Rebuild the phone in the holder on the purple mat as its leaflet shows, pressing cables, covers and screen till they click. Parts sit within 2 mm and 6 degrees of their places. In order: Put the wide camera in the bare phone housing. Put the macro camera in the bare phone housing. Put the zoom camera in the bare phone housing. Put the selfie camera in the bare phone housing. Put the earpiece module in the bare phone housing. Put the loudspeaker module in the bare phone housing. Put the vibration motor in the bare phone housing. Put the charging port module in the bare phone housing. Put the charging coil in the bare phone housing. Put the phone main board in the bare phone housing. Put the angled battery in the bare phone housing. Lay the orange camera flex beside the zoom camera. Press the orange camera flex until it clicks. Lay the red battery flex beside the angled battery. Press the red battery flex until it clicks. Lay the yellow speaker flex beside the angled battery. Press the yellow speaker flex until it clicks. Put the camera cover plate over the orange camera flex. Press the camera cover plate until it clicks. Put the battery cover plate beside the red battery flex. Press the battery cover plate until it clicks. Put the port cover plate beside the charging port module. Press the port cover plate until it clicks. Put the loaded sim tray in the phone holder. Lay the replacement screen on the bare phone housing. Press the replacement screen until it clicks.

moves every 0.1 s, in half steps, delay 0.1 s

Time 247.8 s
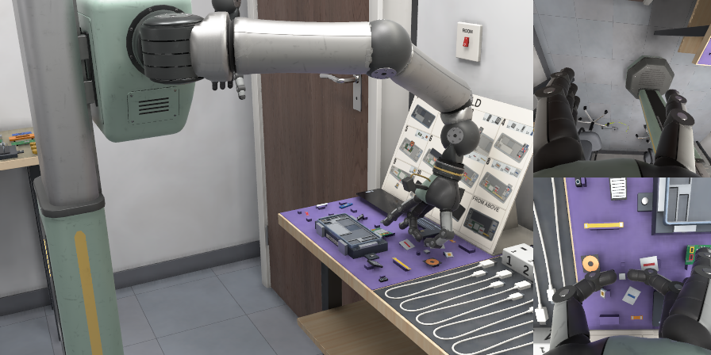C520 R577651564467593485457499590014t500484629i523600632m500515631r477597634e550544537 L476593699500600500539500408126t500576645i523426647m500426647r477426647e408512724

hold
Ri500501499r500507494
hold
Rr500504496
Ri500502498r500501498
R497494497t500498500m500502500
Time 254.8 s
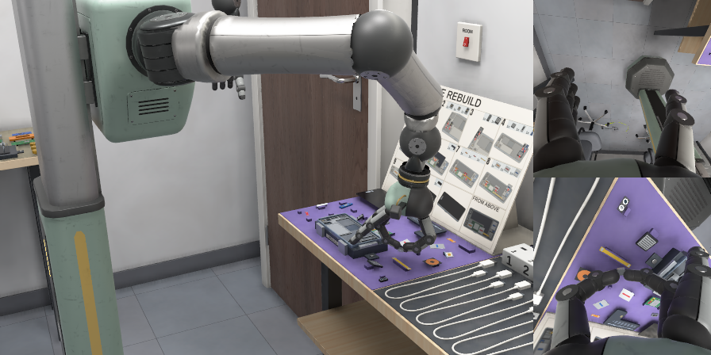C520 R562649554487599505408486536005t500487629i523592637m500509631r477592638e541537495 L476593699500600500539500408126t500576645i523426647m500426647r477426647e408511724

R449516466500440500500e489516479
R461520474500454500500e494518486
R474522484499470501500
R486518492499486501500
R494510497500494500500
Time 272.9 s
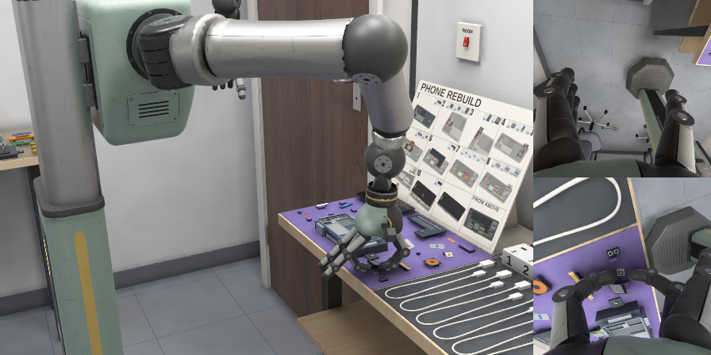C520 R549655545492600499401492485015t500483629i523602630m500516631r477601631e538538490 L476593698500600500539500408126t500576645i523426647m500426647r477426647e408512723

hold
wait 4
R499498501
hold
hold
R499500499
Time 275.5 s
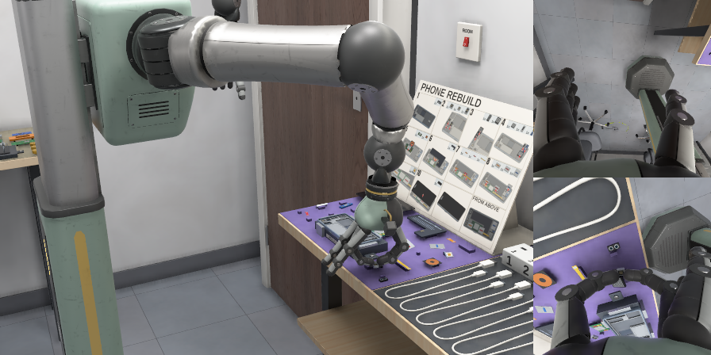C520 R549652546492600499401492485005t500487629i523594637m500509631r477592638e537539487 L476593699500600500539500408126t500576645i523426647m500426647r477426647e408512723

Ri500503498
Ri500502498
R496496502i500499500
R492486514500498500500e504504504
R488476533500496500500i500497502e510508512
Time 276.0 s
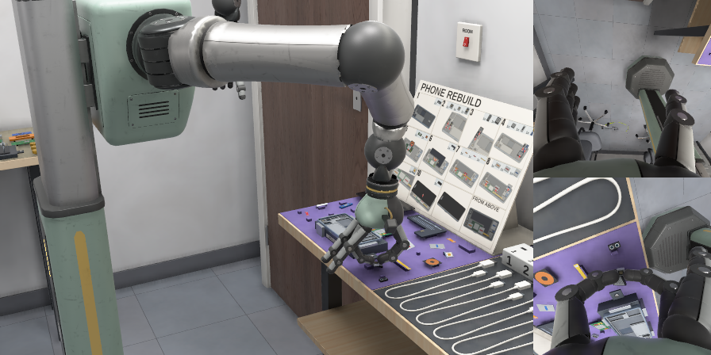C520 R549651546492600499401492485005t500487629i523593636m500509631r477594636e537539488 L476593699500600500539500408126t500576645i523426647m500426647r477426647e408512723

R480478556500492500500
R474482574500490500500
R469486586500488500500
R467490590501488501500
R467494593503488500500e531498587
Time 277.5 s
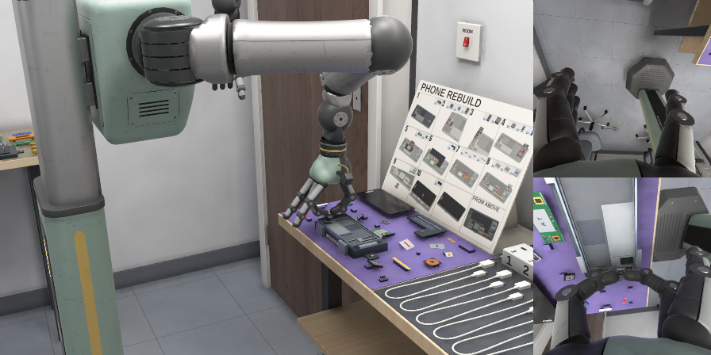C520 R531648599493600498408492461005t500487629i523590638m500509631r477594636e550543536 L476593699500600500539500408126t500576645i523426647m500426647r477426647e408512723

hold
hold
hold
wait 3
R498500496
hold
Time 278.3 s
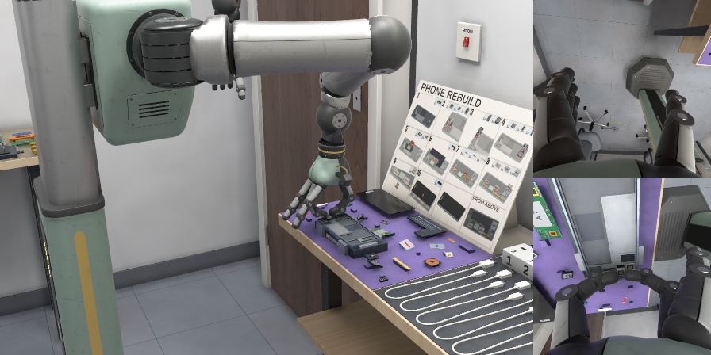C520 R531648600493600499408493461005t500487629i523590638m500509631r477594636e550543537 L476593699500600500539500408126t500576645i523426647m500426647r477426647e408512723

hold
hold
R500502497501500501500
R501504499
R501506499504500501500
R499504499504500501500
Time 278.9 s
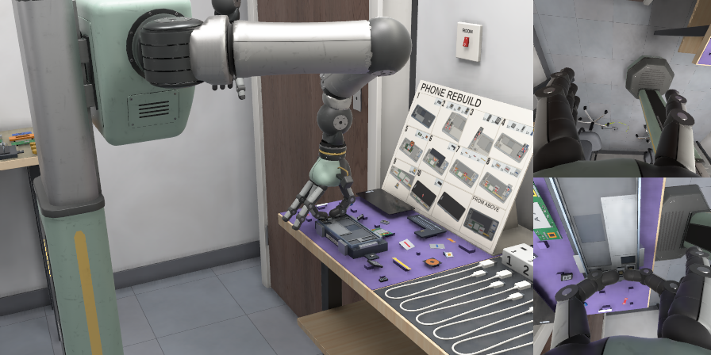C520 R531649600492600499408492461005t500487629i523590638m500509631r477594636e550543537 L476593699500600500539500408126t500576645i523426647m500426647r477426647e408512723

R498502496
hold
hold
hold
R499498499496500499500
R499498501493500496500
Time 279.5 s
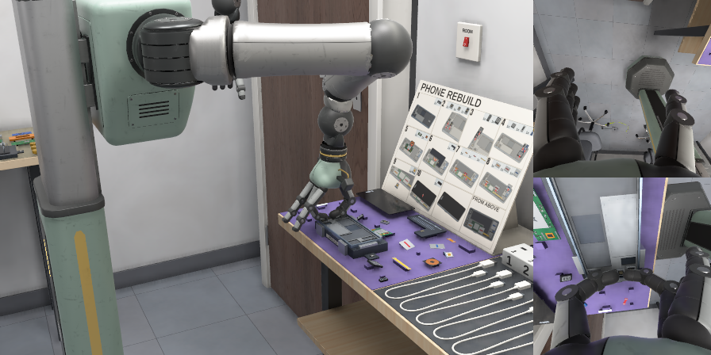C520 R531650600491600500408492461005t500487629i523590638m500509631r477594636e550544535 L476593699500600500539500408126t500576645i523426647m500426647r477426647e408512723

hold
R499498499499500499500
hold
hold
Rm500498499r500501499
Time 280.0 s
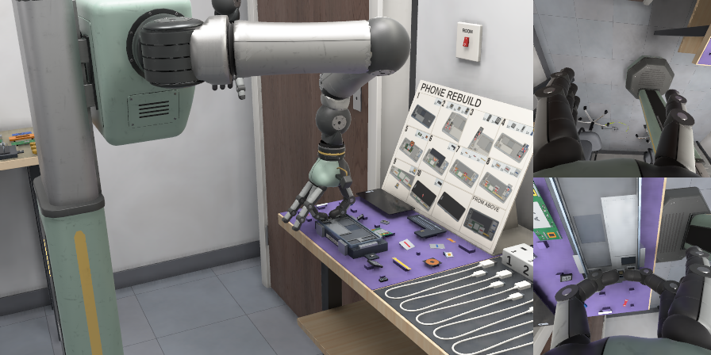C520 R531650600493600497408493461005t500487629i523590638m500509631r477594636e550544539 L476593699500600500539500408126t500576645i523426647m500426647r477426647e408512723

Rt500501500m500499500
Rt500499500m500501500r500501500
R499498499
R499494499t500498500m500502500
R500488497t500497500i500506496m500505500r500505496
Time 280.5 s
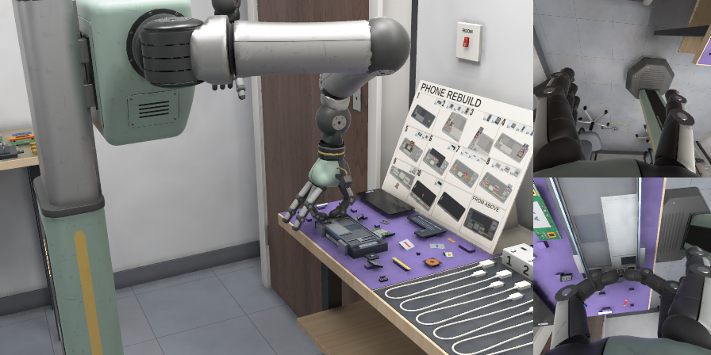C520 R531650600493600497408493461006t500486629i523590638m500510631r477593637e550544539 L476593699500600500539500408126t500576645i523426647m500426647r477426647e408512723

R500484497t500498500i500509494m500504500r500507495
R499482499i500509493r500507495
R499488499i500506495r500504496
hold
Ri500502498r500502498
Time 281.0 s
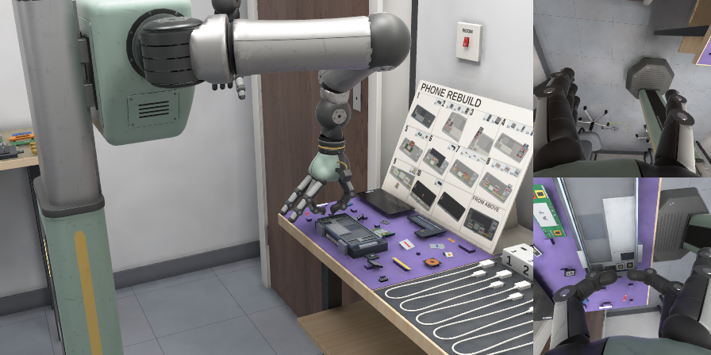C520 R531646600493600497408493461012t500484629i523600631m500514631r477601631e550542538 L475593699500600500539500408126t500576645i523426647m500426647r477426647e408512723

Ri500502498
R501498499500502500500t500499500m500501500
R517494499500518500500t500495500m500505500
R535490503500538500500m500505500
R553492505500554500500
R562498507500564500500
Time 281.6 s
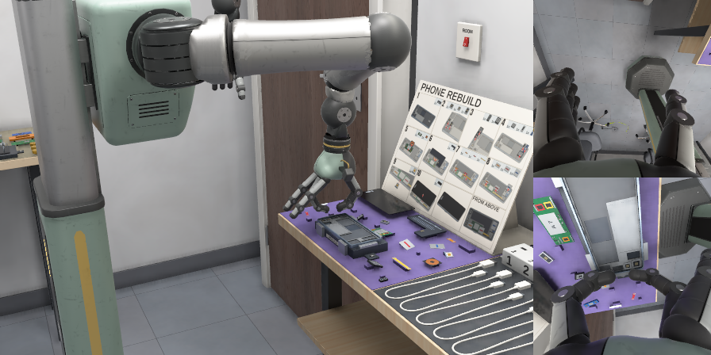C520 R535645601493600498403493475019t500481629i523603629m500517631r477602629e550542537 L475593699500600500539500408126t500576645i523426647m500426647r477426647e408512723

R565500506500568500500
R565502506500566500500t500499500
R564504508501566499500
R561508508501564499500e500508508
R554510507501556499500e499508510
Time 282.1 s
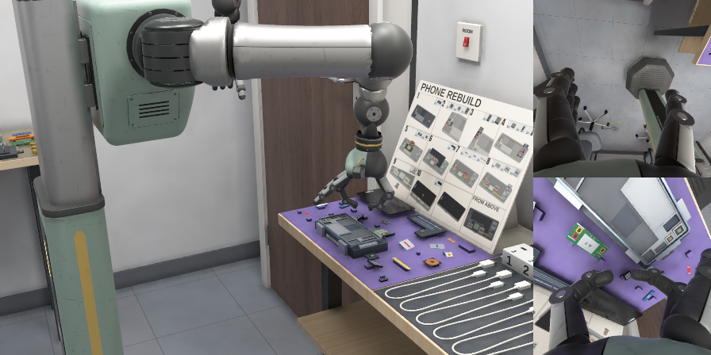C520 R553646604493600502407492536022t500479629i523603629m500519631r477602629e550546535 L476593699500600500539500408126t500576645i523426647m500426647r477426647e408512723

R544512506501546499500e499516510
R531518502500534500500
R520518499500520500500
R507512498500510497500
R501502499
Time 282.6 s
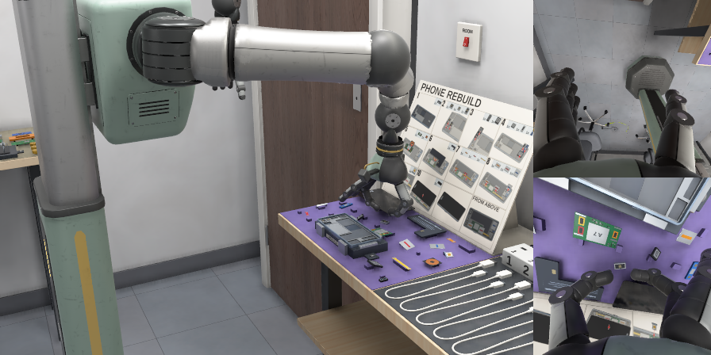C520 R564650605494600505428492569022t500479629i523603629m500519631r477602629e549549537 L476593699500600500539500408126t500576645i523426647m500426647r477426647e408511723

R499498499500500500500
hold
hold
R499510499
R499522499
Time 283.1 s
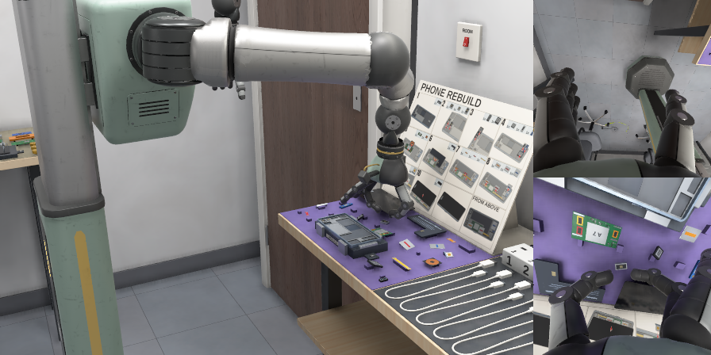C520 R564651605494600505429493570022t500479629i523603629m500519631r477602629e549549537 L476593699500600500539500408126t500576645i523426647m500426647r477426647e408511723

R499522499
R499516499
R499508499501500499500
hold
hold
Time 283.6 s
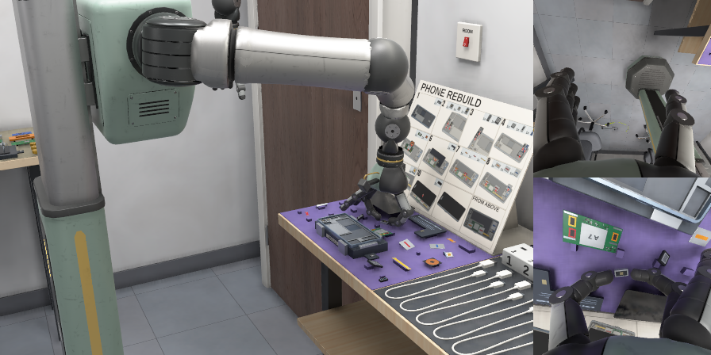C520 R564656606495600505429493570022t500479629i523603629m500519631r477602629e549552538 L476593699500600500539500408126t500576645i523426647m500426647r477426647e408511723

Rt500502500m500498499
Rt500505500m500494499
Rt500505500
Rt500504500m500495500
R500498497t500503500
Rt500499499i500499501m500498499
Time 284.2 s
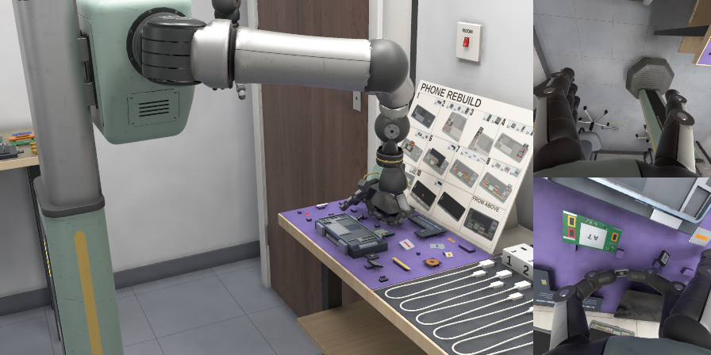C520 R564656606495600505429493570013t500483629i523603629m500514631r477602629e549552538 L476593699500600500539500408126t500576645i523426647m500426647r477426647e408511723

Rt500500499i500496504m500497498r500496504
R499496499t500501499i500494505m500495498r500495504
R499490499i500494505m500496499r500494505
R499486499m500497499r500495504
R499484499i500495503r500494504
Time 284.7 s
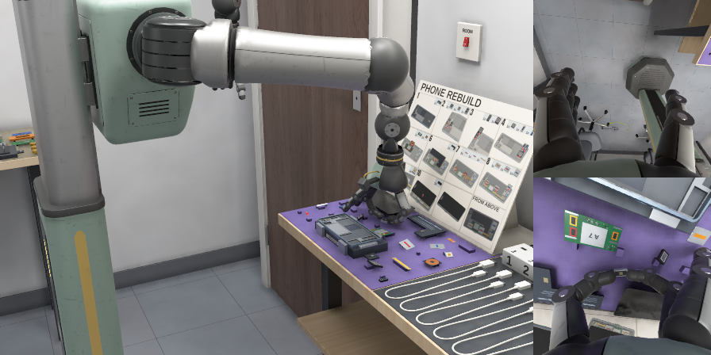C520 R565655606495600505429493570013t500483629i523597634m500513631r477597634e549552538 L476593699500600500539500408126t500576645i523426647m500426647r477426647e408511723

R497482497i500496503
R498482496i500496503r500496502
R500488497
hold
hold
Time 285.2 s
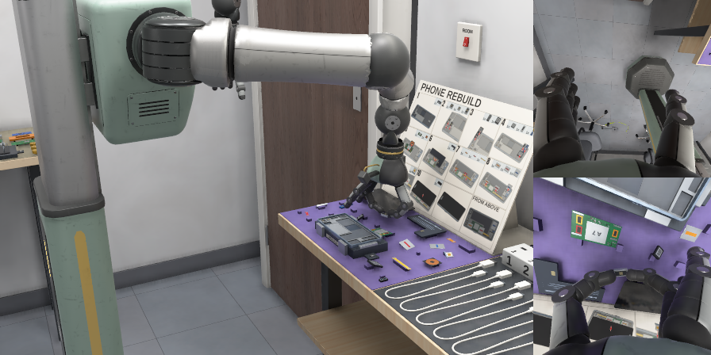C520 R565651606495600505429493570013t500483629i523591638m500513631r477591638e549550537 L476593699500600500539500408126t500576645i523426647m500426647r477426647e408511723

hold
R480488492500482500500
R461478486500462500500
R444478480500446500500
R430484478500434500500
R426490477500426500500e501482490
